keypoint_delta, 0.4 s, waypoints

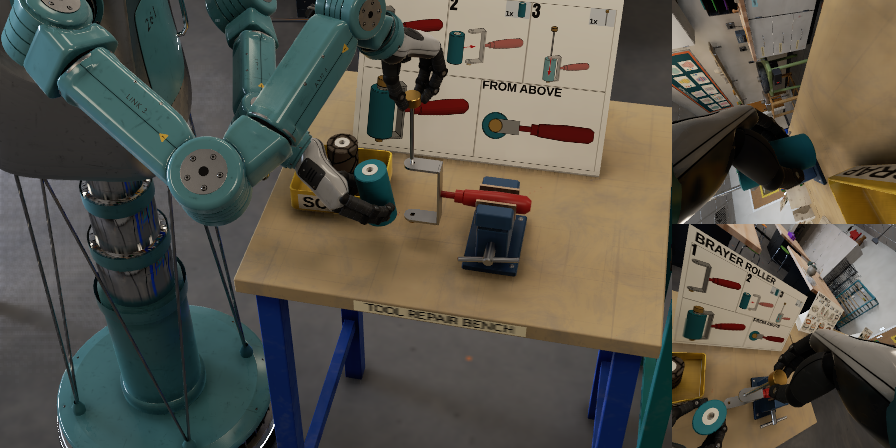R 62 968 1269, 1 100 0, 83 -1 56, 18, tips 13 30 125, 24 63 125, 7 63 125. L 8 1163 1265, 82 53 22, -27 2 96, 42, tips 15 -18 124, 21 -76 126, 4 -73 126. Base. Camera 1245, -3 69 72, 100 5 0

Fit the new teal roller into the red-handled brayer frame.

R500500500512499508487499492t503516495i498491497m500494498 L506499500502502485494502513t500484497i500511498m500506499 B500500500
